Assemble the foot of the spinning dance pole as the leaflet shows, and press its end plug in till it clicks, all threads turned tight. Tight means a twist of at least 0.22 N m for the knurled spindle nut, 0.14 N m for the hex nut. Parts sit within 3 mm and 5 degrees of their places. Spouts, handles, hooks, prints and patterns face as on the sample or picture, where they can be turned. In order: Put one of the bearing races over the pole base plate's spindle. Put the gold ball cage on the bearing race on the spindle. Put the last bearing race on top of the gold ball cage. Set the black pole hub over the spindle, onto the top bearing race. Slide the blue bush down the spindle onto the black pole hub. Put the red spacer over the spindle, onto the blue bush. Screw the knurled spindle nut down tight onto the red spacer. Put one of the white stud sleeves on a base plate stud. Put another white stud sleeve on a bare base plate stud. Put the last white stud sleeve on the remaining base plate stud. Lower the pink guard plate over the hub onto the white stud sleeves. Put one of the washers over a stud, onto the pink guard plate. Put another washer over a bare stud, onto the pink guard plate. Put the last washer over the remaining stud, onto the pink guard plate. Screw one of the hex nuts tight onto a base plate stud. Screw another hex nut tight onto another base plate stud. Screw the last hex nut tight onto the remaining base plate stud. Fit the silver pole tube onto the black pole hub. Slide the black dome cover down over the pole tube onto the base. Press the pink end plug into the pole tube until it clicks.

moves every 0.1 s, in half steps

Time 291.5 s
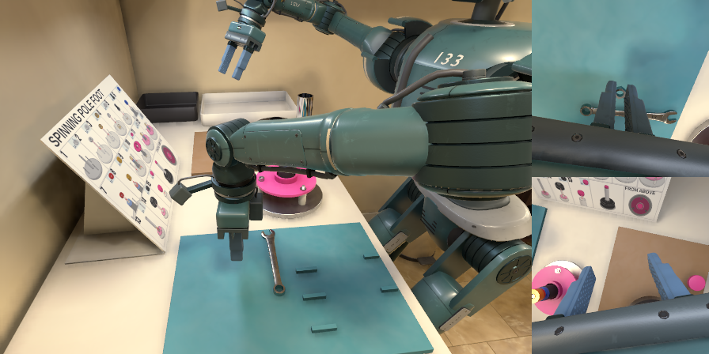C531 R479553466459587472443500582066e553523534 L493604356500600500496500600012e544525308

L559488590500478498500
L559486590502478500500
L559486590500480500500
L558486592500480500500
L558486592500480498500e477474555
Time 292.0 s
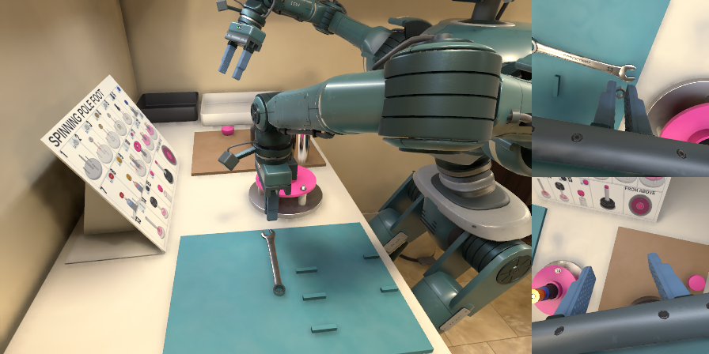C531 R479553466459587472443500582066e553523534 L508601380500600499478500598012e539520317

L559488590502478498500
L559488588502478500500
L557488588500480500500
L554486583500482500500
L542490565500486500500
